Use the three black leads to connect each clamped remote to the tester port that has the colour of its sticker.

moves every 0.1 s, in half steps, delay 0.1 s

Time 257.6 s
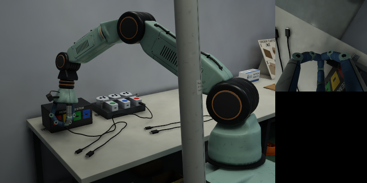C516 R429617523492597475445517582000t500495633i507502634m494502633e501519498

R497500505
Ri469484461
hold
hold
R497500501
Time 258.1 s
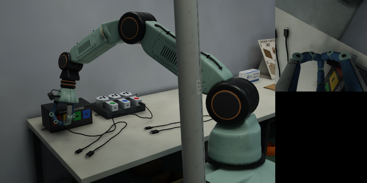C516 R428617524489596473444517581000t500495633i507502634m494502633e502519500

R496500500
R496500500
R496500503
R498502504
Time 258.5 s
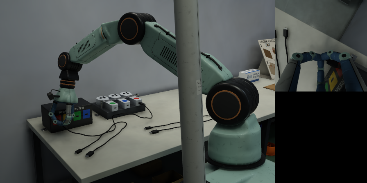C516 R428617524489596473444517581000t500495633i507502634m494502633e501520500

R497502505
R497500505
R496498504
R496498504
